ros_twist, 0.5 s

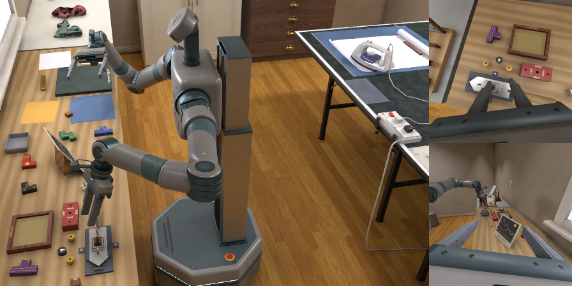R 489 -197 1083, 23 95 -23, 96 -26 -11, 128. L 478 497 916, 34 13 -93, 37 -93 1, 49. Base. Camera 281 1664 2016, -16 -80 -58, -98 18 1

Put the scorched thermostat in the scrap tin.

right_twist: {linear: {x: 0.000, y: 0.001, z: 0.000}, angular: {x: 0.00, y: 0.00, z: 0.00}}
right_gripper: {position: 0.128}
left_twist: {linear: {x: -0.038, y: 0.060, z: -0.049}, angular: {x: 0.01, y: -0.04, z: -0.53}}
left_gripper: {position: 0.042}
cmd_vel: {linear: {x: 0.000, y: 0.000}, angular: {z: 0.000}}
